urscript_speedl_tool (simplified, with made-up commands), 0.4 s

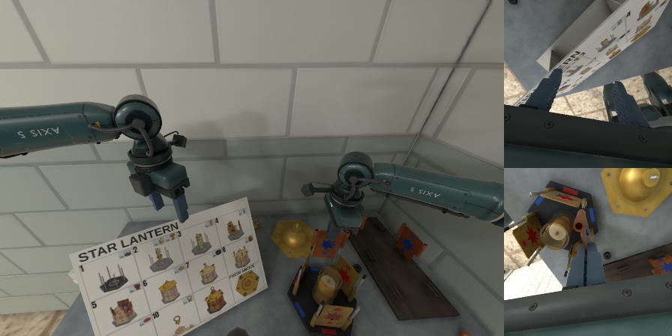R 216 404 309, 0 100 0, 10 0 99, 1. L -184 287 283, -1 100 0, 89 1 -46, 68. Base. Camera 621, 0 53 85, 100 0 0

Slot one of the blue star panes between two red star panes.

right: speedl(in_tool([0.001, 0.002, 0.011, 0.00, 0.00, 0.00]), a=5)
right: rq_move(255)
left: speedl(in_tool([0.000, 0.000, 0.000, 0.00, 0.00, 0.00]), a=5)
left: rq_move(97)
set_base([0.000, 0.000, 0.000])
